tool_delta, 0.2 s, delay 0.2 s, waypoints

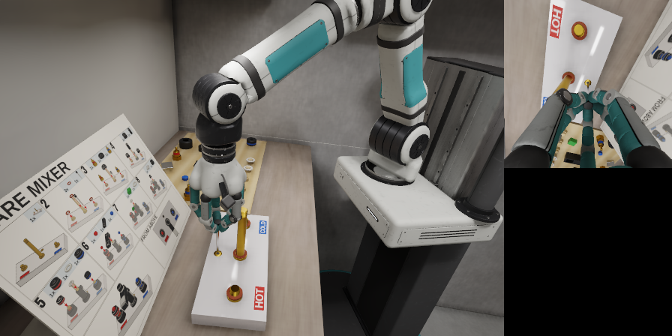R -42 385 466, 0 100 0, -76 0 65, 11, tips 0 -12 146, 12 -4 146, 8 11 146, -9 12 146, -13 -4 146. Base. Camera 501, 3 48 88, 100 -7 0

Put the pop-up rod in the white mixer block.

R500499512500500500489t500510495i486504491m491487491r509487490l513504492 B501501500
